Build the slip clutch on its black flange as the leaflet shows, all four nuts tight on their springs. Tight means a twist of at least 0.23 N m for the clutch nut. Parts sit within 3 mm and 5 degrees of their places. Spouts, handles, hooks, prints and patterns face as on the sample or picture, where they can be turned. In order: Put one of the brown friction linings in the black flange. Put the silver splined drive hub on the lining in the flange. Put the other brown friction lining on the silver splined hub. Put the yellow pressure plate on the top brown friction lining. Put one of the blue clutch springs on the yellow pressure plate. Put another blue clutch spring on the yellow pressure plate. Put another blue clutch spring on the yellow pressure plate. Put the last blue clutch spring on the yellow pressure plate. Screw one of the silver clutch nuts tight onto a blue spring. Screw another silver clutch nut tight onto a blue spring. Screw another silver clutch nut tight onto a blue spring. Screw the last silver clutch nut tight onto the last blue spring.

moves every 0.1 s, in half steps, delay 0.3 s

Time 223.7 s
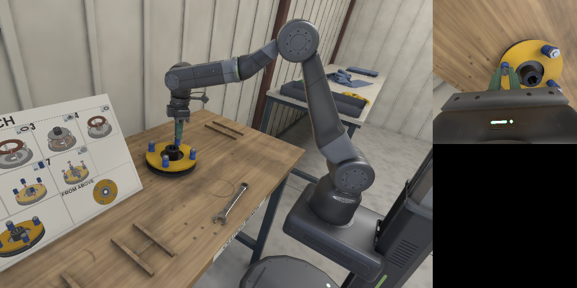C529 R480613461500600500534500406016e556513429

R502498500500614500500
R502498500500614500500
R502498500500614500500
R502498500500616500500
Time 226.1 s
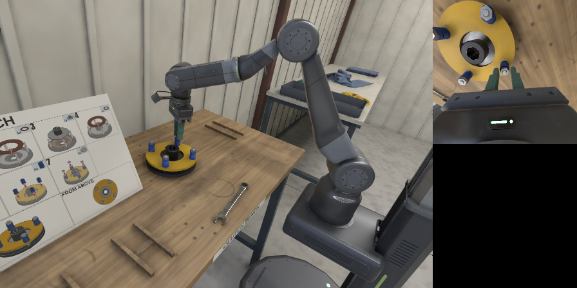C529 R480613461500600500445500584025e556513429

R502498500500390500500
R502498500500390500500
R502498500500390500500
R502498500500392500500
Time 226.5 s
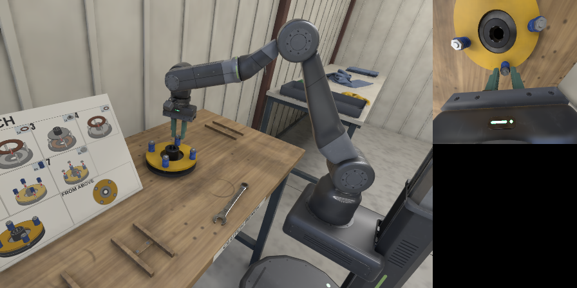C529 R480614461500600500401500515025e556513429

R502498500500392500500
R502498500500390500500
R504498501500390500500
R504498501500390500500
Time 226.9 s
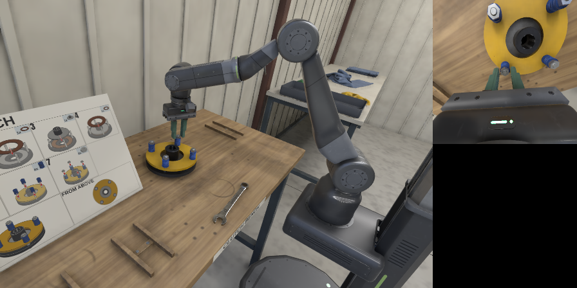C529 R480613461500600500422500437025e556513429

R502498500500390500500
R502498500500390500500
R502500498500390500500
R502500498500390500500
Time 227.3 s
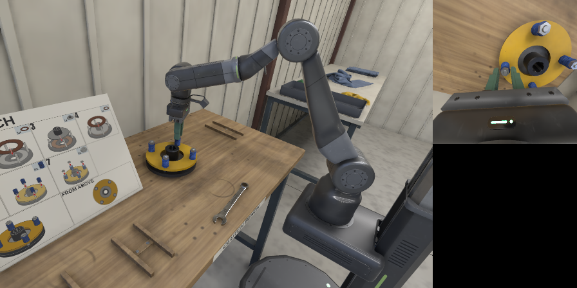C529 R480613461500600500484500401025e557513429

R502498500500398500475
R502498500500436500500
hold
hold
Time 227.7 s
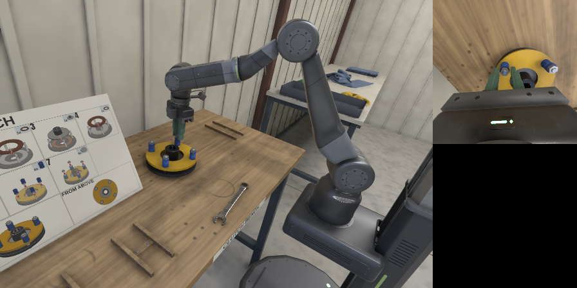C529 R480614461500600500571500430025e556513429

hold
hold
hold
hold
R502498500500546500500
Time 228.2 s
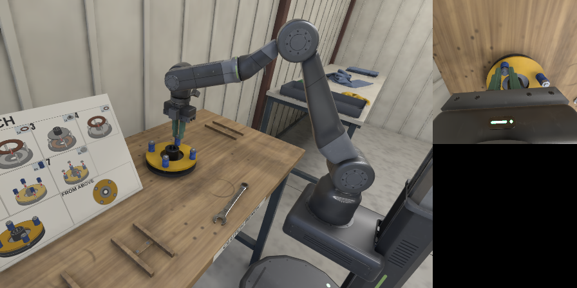C529 R480614461500600500588500452016e556513429

R502498500500594500500
R502498500500610500500
R502498500500612500500
R502498500500612500500
R502498500500610500500
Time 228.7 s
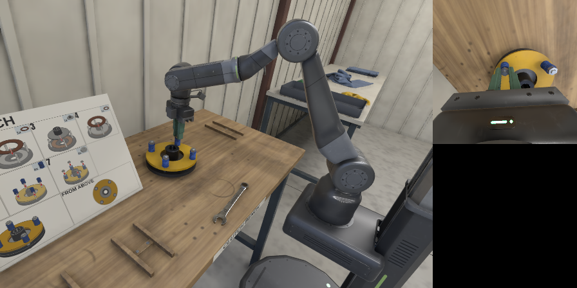C529 R480614461500600500558500418016e556513429

R502498500500610500500
R502498500500612500500
R502498500500612500500
R502498500500612500500
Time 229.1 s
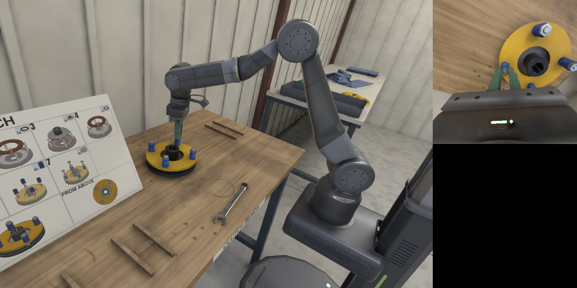C529 R480614461500600500477500403016e556513429

R502498500500612500500
R502498500500612500500
R502498500500612500500
R502498500500612500500
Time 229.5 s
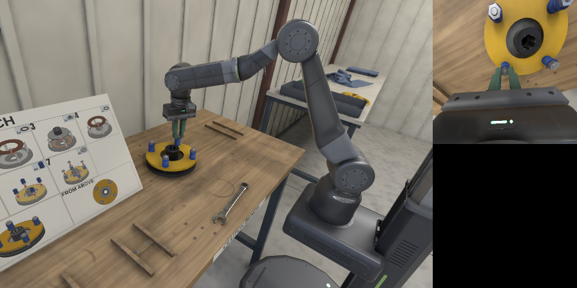C529 R480614461500600500412500453016e556513429

R502498500500610500500
R502498500500606500500
R504498501500590500500
R504498501500570500500
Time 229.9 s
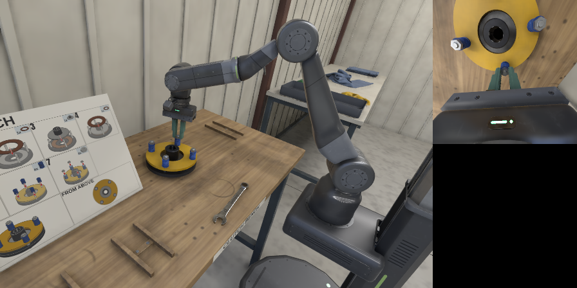C529 R480614461500600500407500536016e556513429

R504498501500552500500
R502498500500540500500
R502498500500532500500
R502498500500524500500
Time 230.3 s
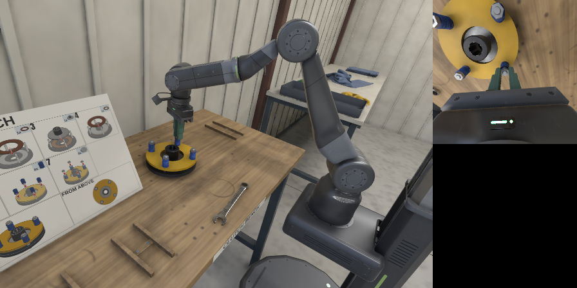C529 R480614461500600500444500583016e556513429

hold
R502498500502506500500
hold
hold
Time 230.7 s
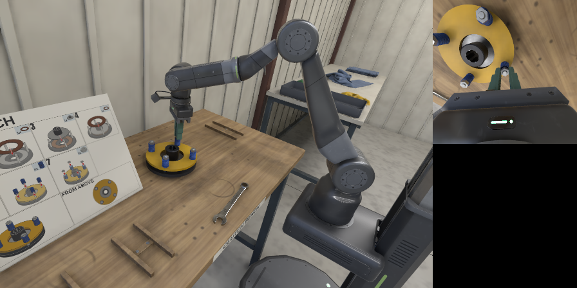C529 R480614461500600500461500592016e556513429

R502498500500502500510
hold
hold
hold
R504496501
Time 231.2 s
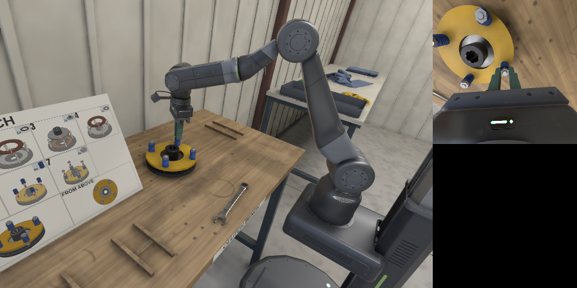C529 R480614461500600500462500593016e556513429

R504484501
R504470499
R507464493500498500500
R512466486500492500500
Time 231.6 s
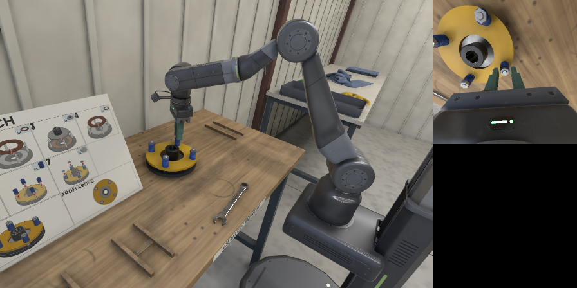C529 R480613461500600500463500593026e556513429

R528478466500480500500
R543490448500468500500
R549498437500462500500
R551504437500464500500
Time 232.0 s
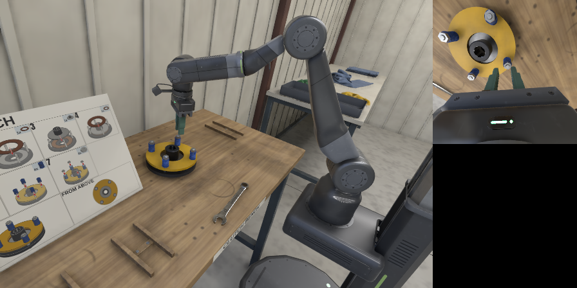C529 R482606458500600500459500591026e560510428

R544508444500468500500
R535512457498474500500
R523514473498484500500
R512514488500492500500
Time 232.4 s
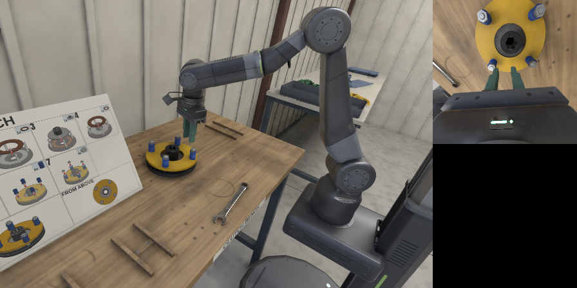C529 R492607445500600501436500577026e569504422

R507516495
R502518498
R502514500
R502510500500500500474
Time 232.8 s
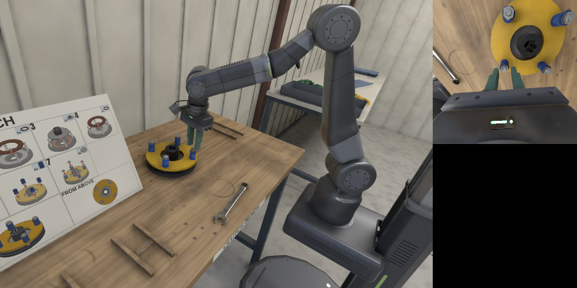C529 R496610440500600500428500569026e572503419

hold
R502502500
hold
hold
